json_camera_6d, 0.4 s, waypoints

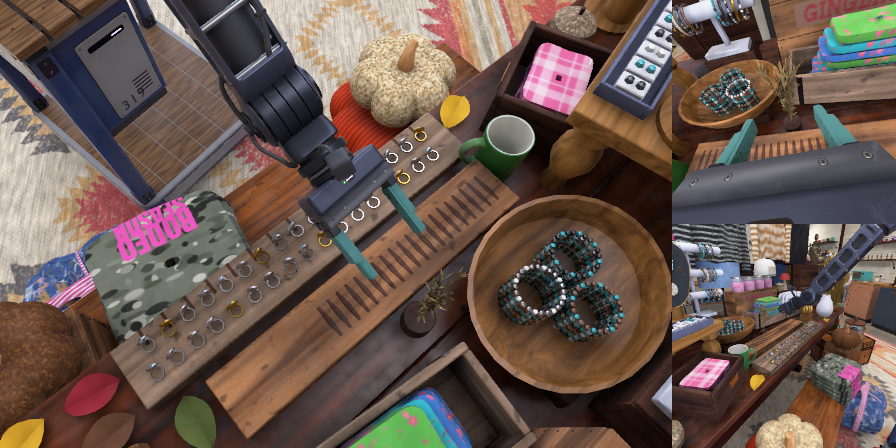R 72 29 618, 61 77 19, -71 64 -29, 80. Camera 754, 1 -39 -92
{"arm": {"position": [0.072, 0.029, 0.618], "rotation": [0.341, -0.041, -0.939, -0.713, 0.640, -0.287], "gripper": 0.080}}

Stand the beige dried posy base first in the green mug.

{"arm": {"position": [0.078, 0.041, 0.622], "rotation": [0.341, -0.041, -0.939, -0.713, 0.640, -0.287], "gripper": 0.080}}
